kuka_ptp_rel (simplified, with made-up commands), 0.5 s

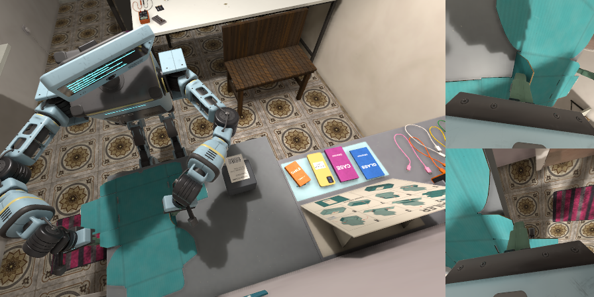R joints 126 33 -93 68 -77 83 -147, 639 -209 12, -1 20 -98, 3 -98 -20, 0. L joints 121 28 -78 73 -78 81 -134, 628 104 59, 2 -43 -90, 2 -90 43, 0. Torso joints 320. Base. Camera 856 265 862, -48 10 -87, 28 96 -4

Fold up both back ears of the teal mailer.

R: PTP_REL {A1 -0.69, A2 0.88, A3 1.88, A4 0.18, A5 2.10, A6 -0.82, A7 -0.79}
R: GRIP(0.1)
L: PTP_REL {A1 -2.64, A2 -3.81, A3 -1.16, A4 -1.17, A5 -2.50, A6 -3.49, A7 1.51}
